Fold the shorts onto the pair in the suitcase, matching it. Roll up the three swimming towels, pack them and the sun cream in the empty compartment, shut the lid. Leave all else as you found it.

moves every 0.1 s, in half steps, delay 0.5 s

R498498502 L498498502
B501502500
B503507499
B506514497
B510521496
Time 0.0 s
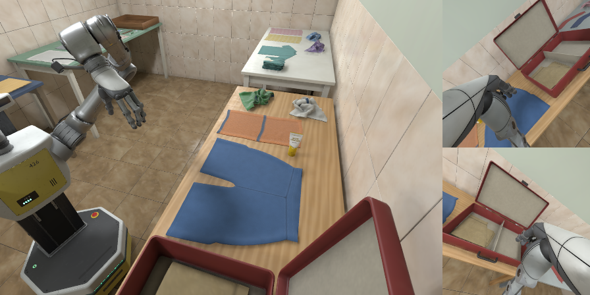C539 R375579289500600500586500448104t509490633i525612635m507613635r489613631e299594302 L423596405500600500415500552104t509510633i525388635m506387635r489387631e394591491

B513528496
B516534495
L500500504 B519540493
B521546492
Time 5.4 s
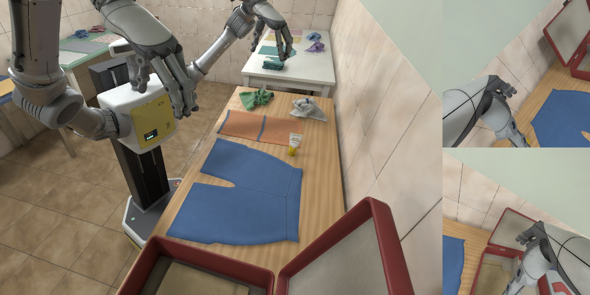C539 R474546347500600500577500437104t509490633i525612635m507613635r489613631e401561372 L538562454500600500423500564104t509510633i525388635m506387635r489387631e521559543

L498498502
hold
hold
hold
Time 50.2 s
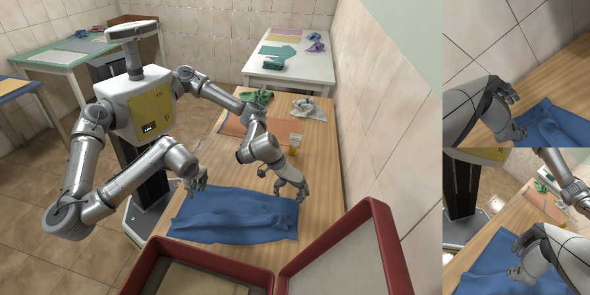C539 R473670393495599484533517593033t514526634i525576635m506576636r489577631e394640345 L560671386500600500405500530060t512487634i524411635m506411635r489410631e535642481

R505502493500520496500t498489500i500511500m500511500r500511500 L486512500i500494499m500494500r500494500
R505502493500518496500t498489500i500511500m500511500r500511500 L488512499498496500500
R504502496500520496500t498489499m500511500r500510500 L488510499498496500500
R504504496500520496500t499492499i500508500m500509500r500508500 L488510501498496500500
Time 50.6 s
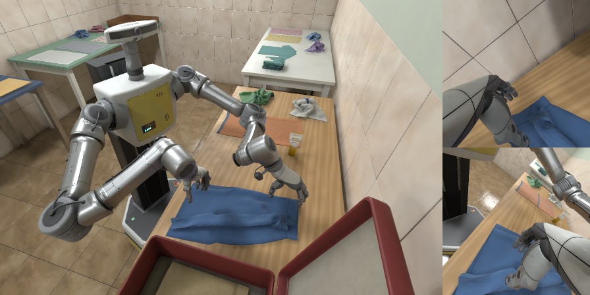C539 R474670392495599484544516588061t512512634i525590636m506590635r489590631e391640345 L557673386500600499404500528088t510501634i525396635m506397635r489396631e534644481

R504506496502518496500 L488510501498496500500
R506504497502518496500 L490512501498496500500
R506504497500520496500 L490512501498496500500
R504506498500520496500 L490512501498496500500e496504496
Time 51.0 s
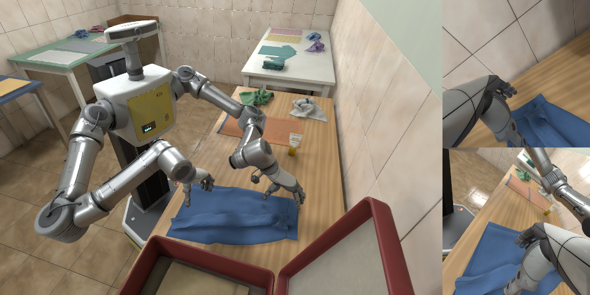C539 R476671390496599486557514581090t510498634i525604636m506604636r489605632e388641345 L554675385500600498403500524104t509510633i525388635m506388635r489387631e533646480

R504506498502518496500 L490512501498496500500
R504508498500518496500 L492512501498494500500
R502508498500520496500 L492512501
R502508498502520496500 L492512501498496500500
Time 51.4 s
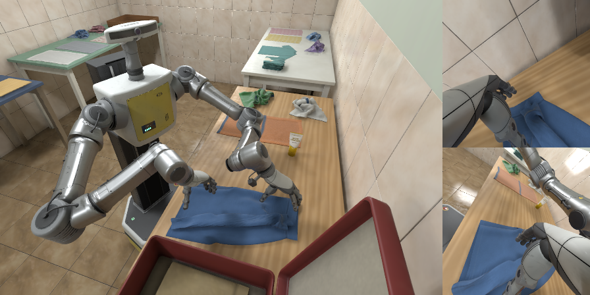C539 R477672389496599488569512572104t509490633i525612635m506613636r489613632e385643345 L552678384500600497402501521104t509510633i525387635m506387635r489387631e531648479

R504508498502520496500 L494512503498496498500
R502510498500520496500 L494512503498496498500
R502510500500518496500 L494512503498496500500
R502512500500518496500 L494512503498496500500
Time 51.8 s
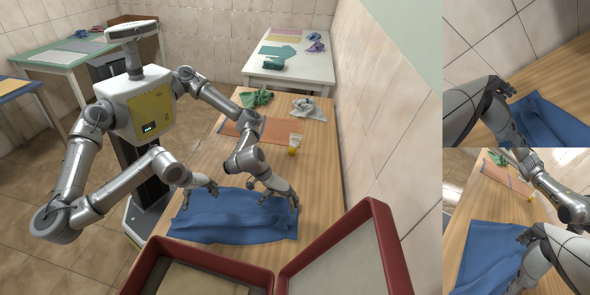C539 R478674387497599488579509561104t509490633i525612635m506613636r489613632e383645346 L550681384500600495402501518104t509510633i525387635m506387635r489387631e530650479

R502512500500520496500 L496512502498496500500
R502512500500520496500 L496512500498496500500
R502512500500518496500 L496512502498496500500
R502512500500518496500 L498512502498496500500
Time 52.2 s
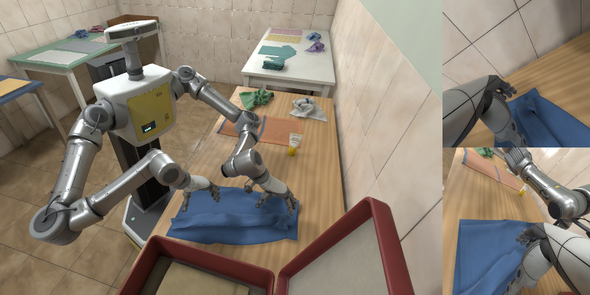C539 R478676386499599490588506548104t509490633i525612635m506613636r489613632e380649347 L549684384501600494401502515104t509510633i525387635m506387635r489387631e529652478

R500512500502520498500 L498514504498496500500
R500514500502520498500 L498514504
R500514502500518496500 L500514502
R500514502500518496500 L500512502
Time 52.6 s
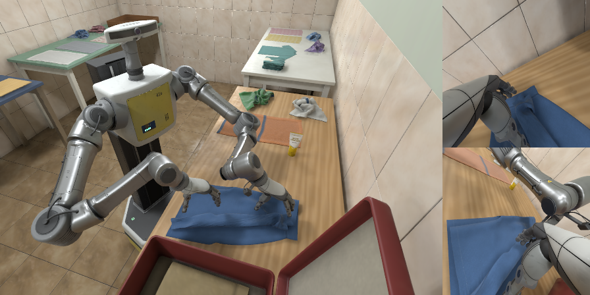C539 R479679386500600490594504534104t509490633i525612635m506613636r489613632e379653348 L548687383501600493401501512104t509510633i525387635m506387635r489387631e528654478

R500516502500520496500 L498512502
R500516502500518496500 L498514502
R500518502500514498500 L500514502
R500524502500510498500 L500514504
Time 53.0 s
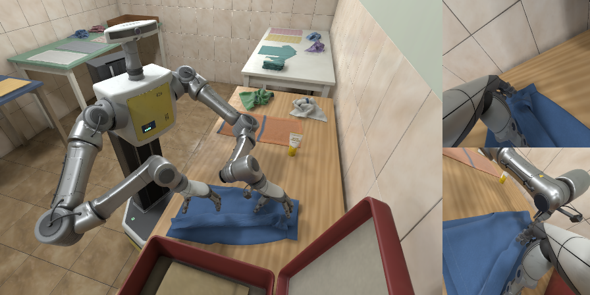C539 R479682385501600491598501521104t509490633i525612635m506613636r489613632e378658350 L547690383501600492400501509104t509510633i525387635m506387635r489387631e527657478

R500532502 L498514504e500502500
R498538504 L498514502
R498538504 L500512502
R500534502 L500510502
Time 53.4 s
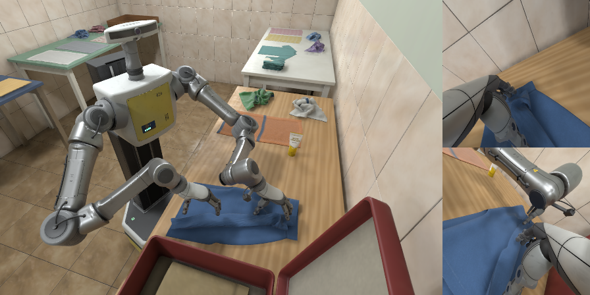C539 R480686385503600491600498505104t509490633i525612635m506613636r489613632e377664353 L547694383501600492400501509104t509510633i525387635m506387635r489387631e526658479

R500524500 L500506504
R500516502 L500504504
hold
R500502502 L500500502
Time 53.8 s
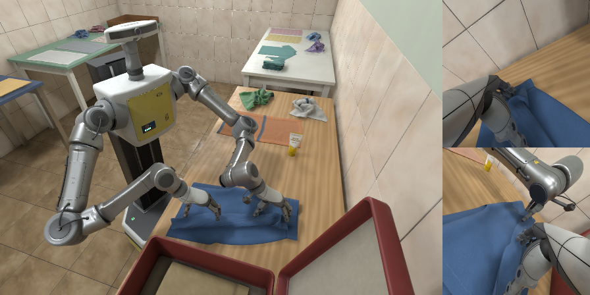C539 R480693385503600491600497501104t509490633i525612635m506613636r489613632e375669355 L547698383501600492400501509104t509510633i525387635m506387635r489387631e526659479

hold
hold
R500502504 L498504502
R500504504 L498506502i500501500
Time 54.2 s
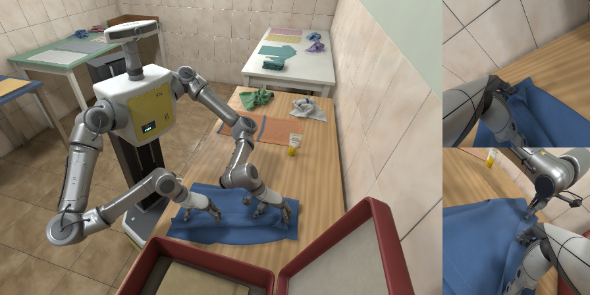C539 R480699385503600491600497501104t509490633i525612635m506613636r489613632e374672357 L548700383501600492400502509104t509510633i525387635m507387635r489387631e526660479

hold
hold
R500500502 Li501500500
hold
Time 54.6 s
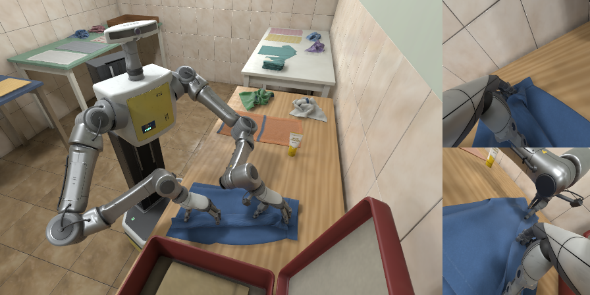C539 R480700385503600491600497501104t509490633i525612635m506613636r489613632e374672357 L548700383501600492400502509104t509510633i525387635m507387635r489387631e526660479

Li501501500
R498500498 L500504500500498502500i500503501m500501501
R498500496500502500500 L500504496i500504501
R497500492500504500500 L499502492500498502500i499505502r499500500
R495500489500504500500 L499504488500496502500i499506502
R492500485500504500500 L498504482500494502500i499506502
R492498481500506500500 L496504480500494502500i500505501
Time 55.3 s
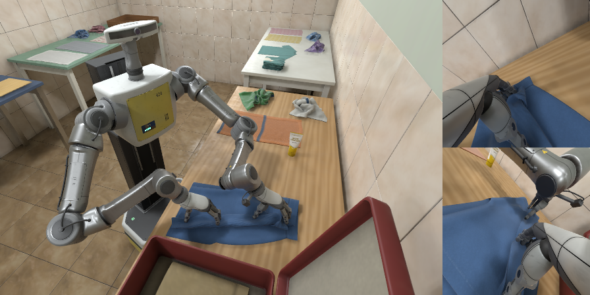C539 R480700385503600491600497501104t509490633i525612635m506613636r489613632e374673358 L547700383501600492400502509104t509510633i525388634m507387635r489387631e526660479

R492500479500506500500m500499500 L496504478498494502500r501500500
R492500481500506500500 L496504478498494502500
R492498483498506500500 L496504480500494502500t500499500
R492498481498506500500 L496504480500494502500
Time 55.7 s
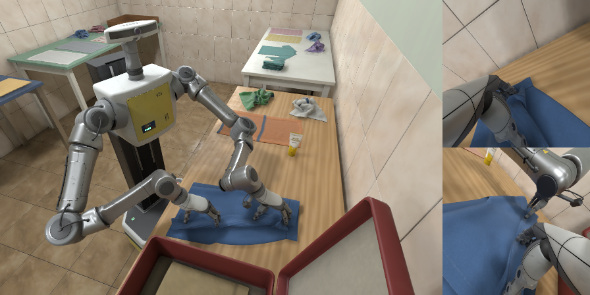C539 R479700383503600491600497499104t509490633i525612635m506613636r489613632e372673358 L548700382502600492400502506104t509510633i525391636m506387635r488387631e524660476

R492500481500506500500t500501500 L498504478498494502500t500498500
R492500483500506500500m499499500 L498504478498494502500m501500500
R492498483500506500500t500499500 L498504478498494502500t500498500
R492498481500506500500t500499500 L496504478498494502500t500498500
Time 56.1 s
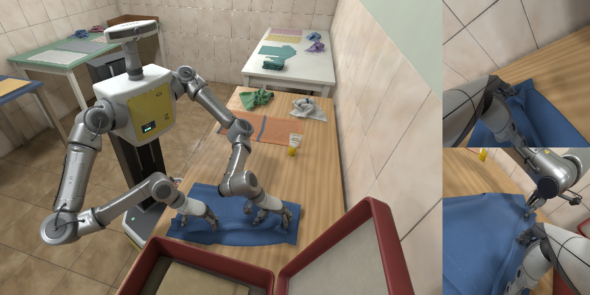C539 R477700379502600491600497495104t509490633i525612634m507613635r489613632e369671357 L547700377502600492400502501103t509511633i524395636m506388635r489387631e520658471

R492500481500506500500 L496504478500494502500t500497501
R492498483498506500500 L496504478500494502500
R494498483498506500500m501500500 L496504478498494502500m501501501
R494498483500506500500 L496502480498494502500i501502500
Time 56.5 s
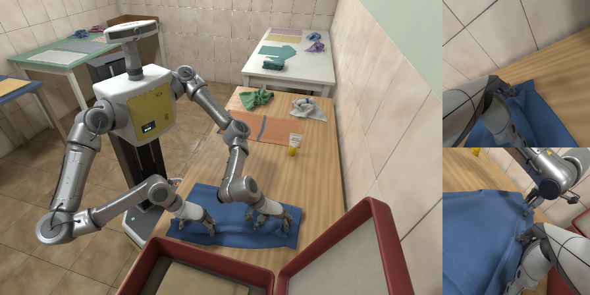C539 R475700374502600491599497490104t509491633i525612634m507613635r489613632e366671357 L547700372503600492400502496102t509510633i524395637m506387635r489386631e516656464

R494500485500506500500 L498504484498496502500t500499500m501502501
R495498487500504500500m500501500 L496504486498498502500t500502500
R495498492 L497502490498498502500t499503500i500502501m501502501e478482478
R497498494500502500500 L497504494t500503500e486484483
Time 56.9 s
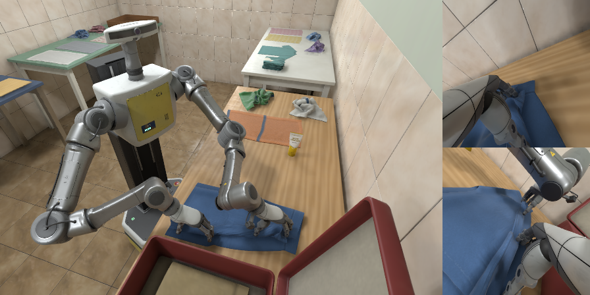C539 R473700370502600491599497486104t509490633i525612634m506612635r489613632e364670357 L546700367503600493401502490100t509507633i524395637m506386635r489386631e509653458

L498502498498500502500i500503501m501503501e491492489
Li500502500e493498493
L498504502t500501500i500501500
hold
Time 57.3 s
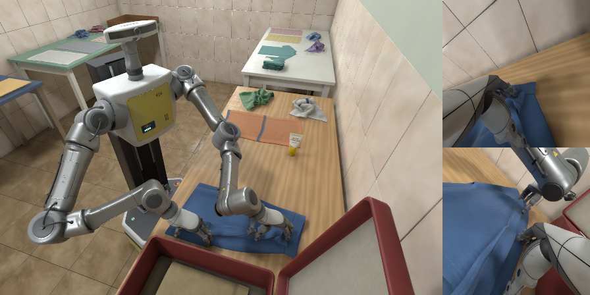C539 R472700366501600491598497482104t509490633i525612634m507612635r489613632e362669357 L546700363503600493401502486100t509507634i525396636m507386635r489386631e503650452

L498502502m500502500
R498492502 L498494502
R500486504 L498484504500504504500i501500500
R503476506500500502500 L499470506500506504500i500499500
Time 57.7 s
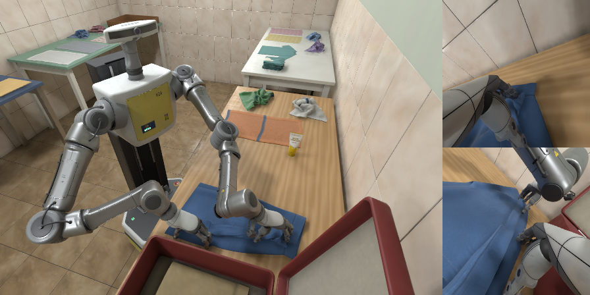C539 R472700365501600491598497481104t509490633i525612634m507613635r489613632e361668357 L546700362504600492401503485101t509509633i524397637m507387636r489386631e502647450

R501468506 L501456508498506502500i500495499
R501462508 L501448512498508502500i500492498m500499500
R503458510500500502500 L502448514500510502500i500492498
R505456510 L502454518500512502500e534484520
R507456509500500502500 L502460520500514502500
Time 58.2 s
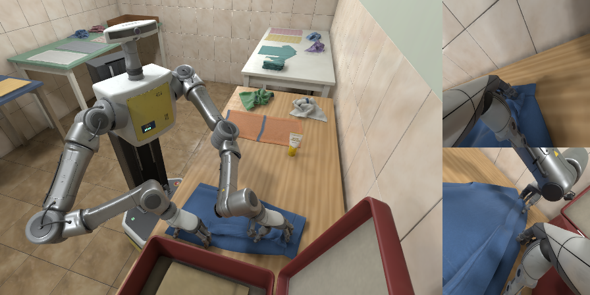C539 R472699365501600491598497481104t509490633i525612634m507613635r489613632e362668356 L546699362503600493401502486101t509510633i524397637m507388636r489386631e503647451

R507460509500502502500 L502462522500516502500
R507464509 L503464524500516502500
R507464511502504500500 L503464530500516500500
R509464511 L504464534500516500500
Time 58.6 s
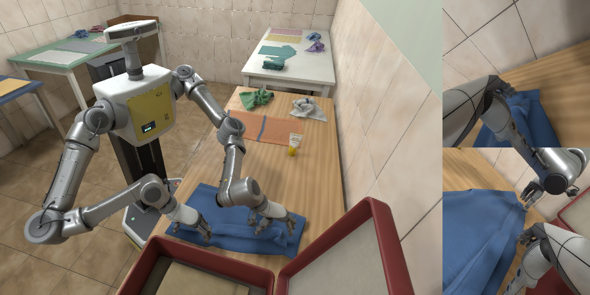C539 R472692366500600491598498481104t509490633i525612634m507613635r489613632e364664354 L546689363501600492400501492104t509510633i525390635m507388636r489386631e510645455

R513464513502504500500 L504466536500516500500
R517464512502506500500 L504468540500516502500
R519466512502506500500 L505468544500516502500
R521466512502506500500 L503470546500516502500
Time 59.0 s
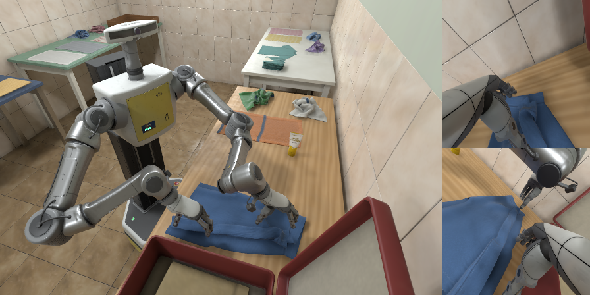C539 R474683367499600491598500480104t509490633i525612634m507613635r489613632e369659351 L547681367499600492400500504104t509510633i525388635m507388636r489386631e519643462

R524466514 L503472550500516500500e535494546
R524468516502504500500 L504472554500516500500
R526468515502506498500 L504472558500516502500
R530468515502506498500 L507474560502514502500
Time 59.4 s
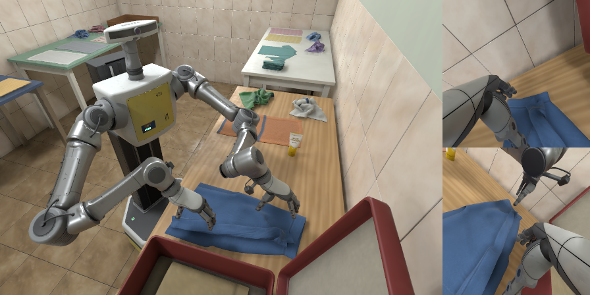C539 R477676369499600493597500476104t509490633i525612634m507613635r489613632e375657350 L547673375499600492401500516104t509510633i525388635m507388636r489386631e527643471

R532470515502506500500 L507476564502516502500
R532472515 L505478568500516502500
R534472516500504500500 L506480572500516502500
R536472516502506498500 L506482574500516500500
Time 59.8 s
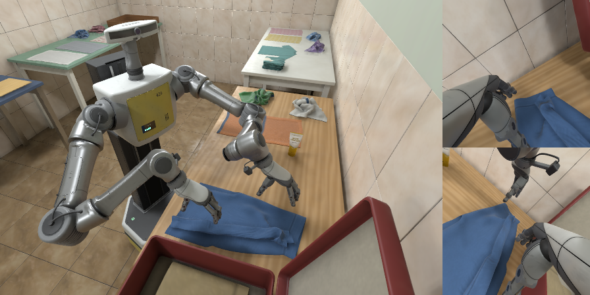C539 R481670372499600495596500473104t509490633i525612634m507613635r489613632e384654349 L548668384498600492404501527104t509510633i525388635m507388636r489387631e535643482

R538474516502506498500 L506484576500516500500e522496576
R540476518502504500500 L504486578502514502500
R542476518502504500500 L505488584502514502500
R542476518502506498500 L507492584500516502500
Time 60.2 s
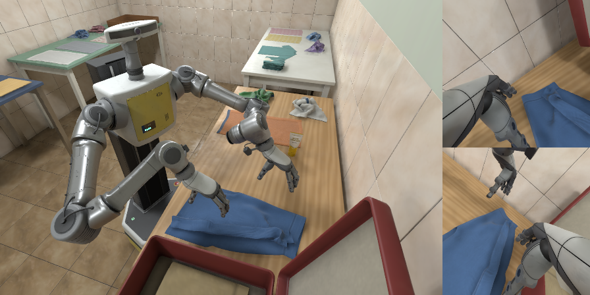C539 R489662375499600497595500469104t509490633i525612634m507613635r489613632e394651349 L549662399496600492408500539104t509510633i525388635m507388636r489387631e541644496

R538480516 L506494576500514502500
R530486513500504498500 L505494564500510502500
R521490508 L503496548502508500500
R515492506 L502498534502506500500
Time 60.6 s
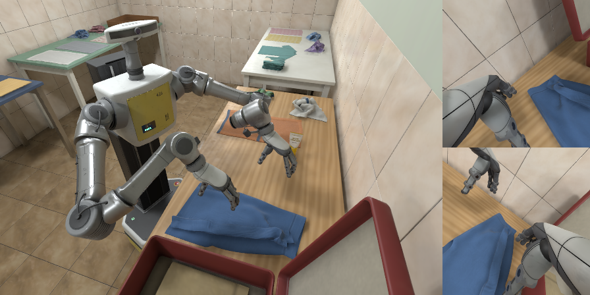C539 R497657378499600498594500465104t509490633i525612634m507613635r489613632e405648350 L551659415496600493413500550104t509510633i525388635m507388636r489387631e546644513

R506494503 L498498518
hold
L498498500
hold
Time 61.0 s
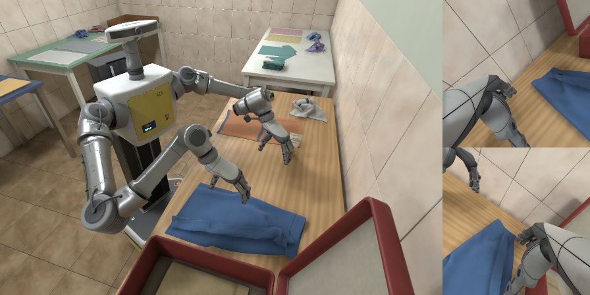C539 R506653381500600499592500461104t509490633i525612634m507613635r489613632e415646353 L552657432495600493419500559104t509510633i525388635m507388636r489387631e547644531

hold
R498498500500502500500
hold
L496498498
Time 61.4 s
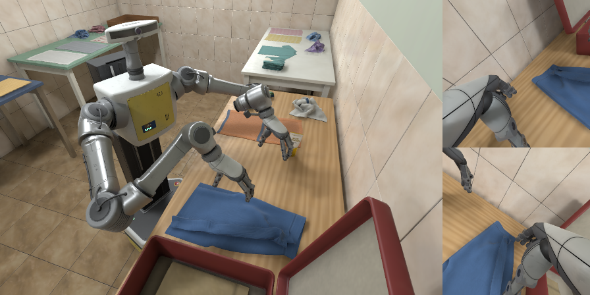C539 R508652382500600499592499461104t509490633i525612634m507613635r489613632e417645353 L552657436495600494421500561104t509510633i525388635m507388636r489387631e547644536

hold
L498498500
hold
hold
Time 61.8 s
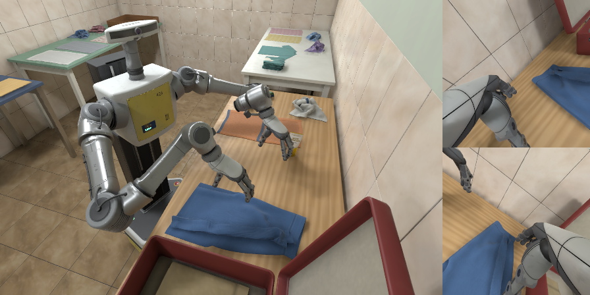C539 R508652382500600499592499461104t509490633i525612634m507613635r489613632e417645353 L553657436494600494421499561104t509510633i525388635m507388636r489387631e547644536

R498496502 L498494500
R498486500e502490502 L498484500e500484500
R498470500e500474502 L498470500e500468500
R496456502e500460500 L496456502e500458500
R496448502e504454500 L496448502e502456496
R498450500e504456500 L498448500e502458496
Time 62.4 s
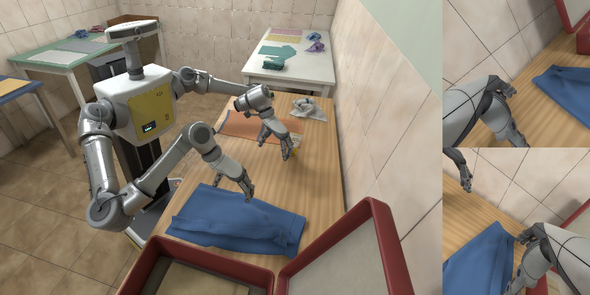C539 R508652382500600499592500460104t509490633i525612634m507613635r489613632e417645353 L553657436494600494421499561104t509510633i525388635m507388636r489387631e547644536

R498456500e502460502 L498456500e500460496
R498458500e500460502 L498456500e500460498
R498456500e500458500 L498454500e500458498
R496456500e500458500 L498454500e500458498
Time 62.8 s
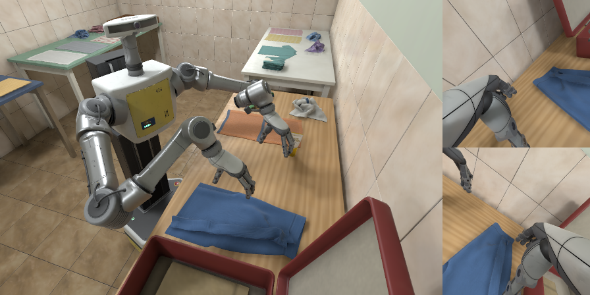C539 R508646382500600499592499460104t509490633i525612634m507613635r489613632e417639354 L552651436494600494421499561104t509510633i525388635m507388636r489387631e548637536

R496454500e502460500 L498456500e500460498
R498460500e502464502 L498460500e500464498
R498462500e500464502 L498462500e500464498
R498468500e498466500 L498466500e498466500
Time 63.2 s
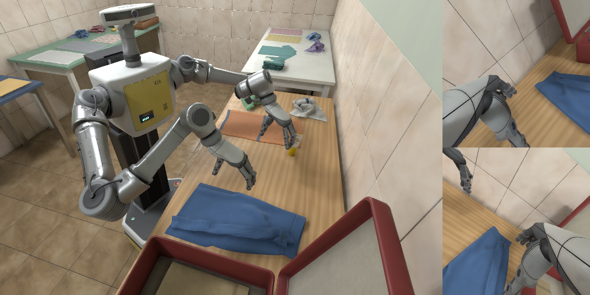C539 R509636382500600499592499460104t509490633i525612634m507613635r489613632e418629354 L553641436494600494421499561104t509510633i525388635m507388636r489387631e548627536

R498480502e498478500 L496478502e498478500
hold
hold
R498496500
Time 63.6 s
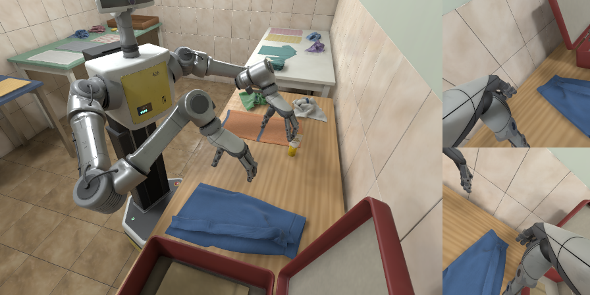C539 R508627382500600499592499460104t509490633i525612634m507613635r489613632e418620354 L553632436494600494421499561104t509510633i525388635m507388636r489387631e548618536

hold
hold
B500498501
L498498500 B500491504
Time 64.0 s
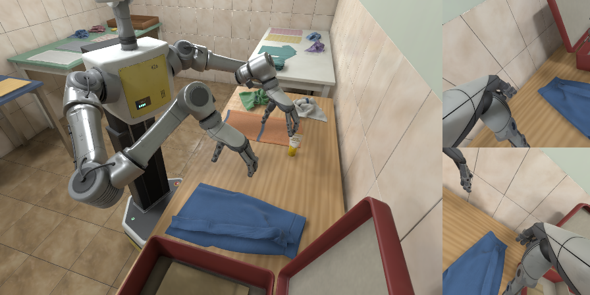C539 R508622382500600499592500460104t509490633i525612634m507613635r489613632e417615354 L552627436495600494421500561104t509510633i525388635m507388636r489387631e547613536

B501481509
B502471514
B502461519
B502452522
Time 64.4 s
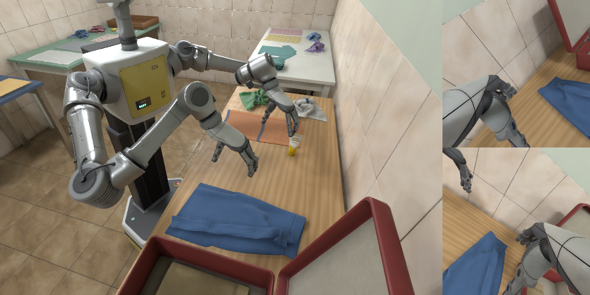C539 R509622382500600499592500460104t509490633i525612634m507613635r489613632e417615354 L553627436494600494421499561104t509510633i525388635m507388636r489387631e548613536

B503445526
B504441529
B504437530
B504435531
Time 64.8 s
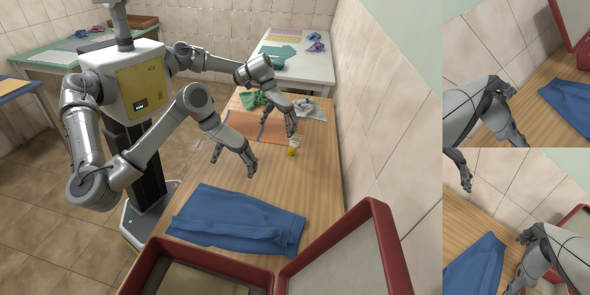C539 R508622380500600499593500462104t509490633i525612634m507613635r489613632e416615348 L551628435494600493420499559104t509510633i525388635m507388636r489387631e542613533

B504434531
B504435531
B504439529
B503444527
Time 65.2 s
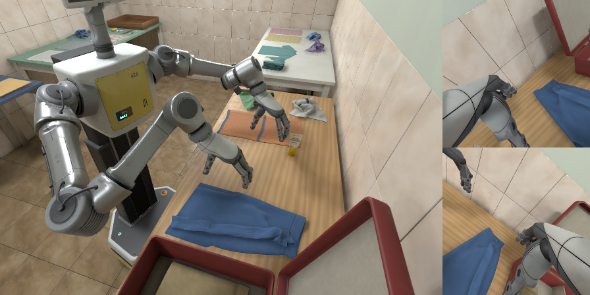C539 R502622368500600499595499470104t509490633i525612634m507613635r489613632e415615330 L540627427495600493415500552104t509510633i525388635m507388636r489387631e525613525

B503450524
B502458520
B502467516
B501477511
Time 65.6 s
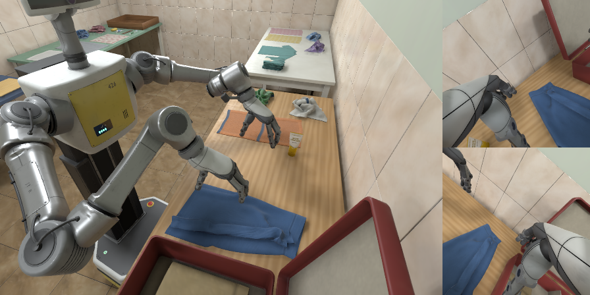C539 R498622357500600499598500478104t509490633i525612634m507613635r489613632e414615309 L531627418496600493411499545104t509510633i525388635m507388636r489387631e505613513

B501487506
hold
hold
hold
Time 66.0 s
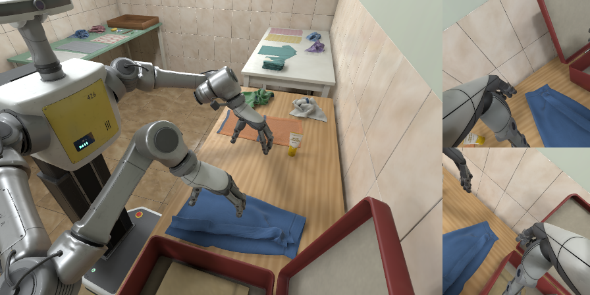C539 R495622344501600500599499487104t509490633i525612634m507613635r489613632e415615292 L523627408496600493407499537104t509510633i525388635m507388636r489387631e491613503

hold
hold
R504506500 L502504496498500500500
R513512505500502500500 L510512497
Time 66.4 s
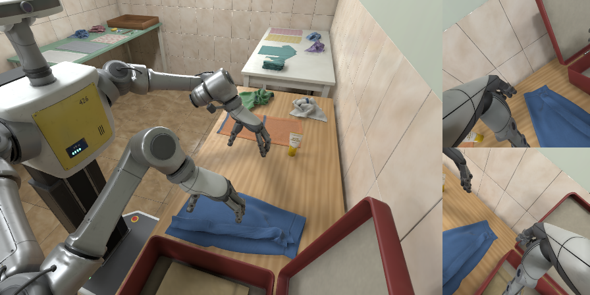C539 R494622340501600500599499489104t509490633i525612634m507613635r489613632e416615287 L521627405497600493406499535104t509510633i525388635m507388636r489387631e487613500

R521520510 L516520498494500503500
R528528513500502500500 L522528498492502505500
R536538514500504500500 L528536495490502505500
R542542516500504498500 L529540493489502505500
